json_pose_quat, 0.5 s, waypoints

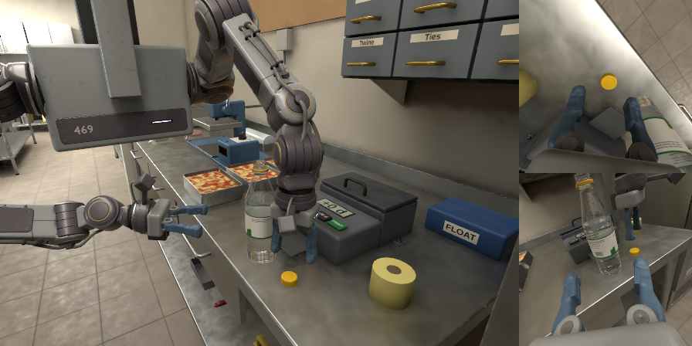R 282 77 998, 46 88 -12, 89 -46 0, 72. L 436 196 976, 0 0 -100, -86 -50 0, 52. Base. Camera 779 -72 1283, -81 47 -35, 51 86 -2
{"right": {"position": [0.282, 0.077, 0.998], "rotation": [0.345, -0.639, -0.388, -0.567], "gripper": 0.072}, "left": {"position": [0.436, 0.196, 0.976], "rotation": [0.002, 0.867, -0.499, 0.000], "gripper": 0.052}, "base": [0.000, 0.000, 0.000]}

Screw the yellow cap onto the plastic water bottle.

{"left": {"position": [0.430, 0.193, 0.922], "rotation": [0.002, 0.867, -0.499, -0.001]}}
